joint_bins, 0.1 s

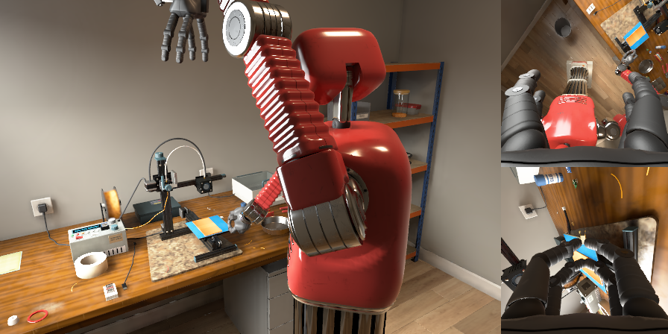R joints 60 70 -107 112 2 -78 -40, 450 -512 128, 57 -60 -56, -20 56 -80, 2, tips 18 -11 146, 18 7 145, -18 5 145, -18 -5 145. L joints 159 -22 -147 28 0 116 -52, 398 -78 804, 13 0 -99, 0 -100 0, 126, tips 18 74 147, 18 -74 147, -18 -74 147, -18 74 147. Torso joints 544. Camera -3 752 794, 27 -92 -30, -96 -28 -3

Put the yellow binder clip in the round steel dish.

128 137 131 125 143 138 127 0 128 128 128 128 128 128 128 128 128 128 128 128 128 128 128 128 128 128 128 255 128 128 128 128 128 128 128 128 128 128 128 128 128
